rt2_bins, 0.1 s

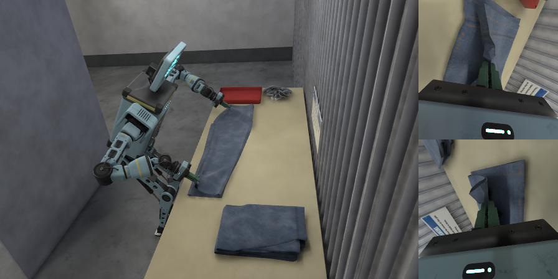R 446 -417 54, 79 1 -61, -61 0 -79, 4. L 485 443 52, 79 -1 -62, 62 -3 79, 4. Base. Camera 873 -1627 1127, -22 81 -54, 97 20 -10

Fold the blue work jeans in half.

0 127 127 127 128 128 128 252 127 129 127 128 128 128 253 128 128 128
